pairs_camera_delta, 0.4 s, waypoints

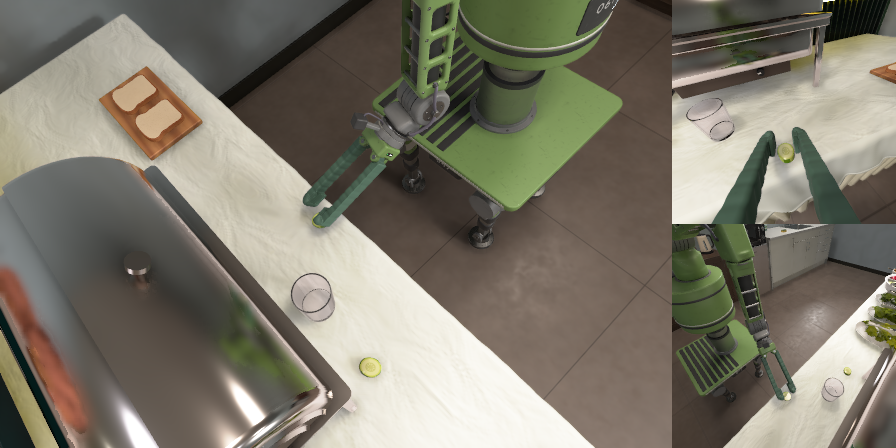R -37 -35 1002, -63 63 46, -45 -77 45, 34. Camera 927, -14 -44 -89

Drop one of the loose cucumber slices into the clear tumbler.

position x=+3 y=+3 z=+9 rotation rx=-0.1 ry=+0.1 rz=+0.3 grip=+26
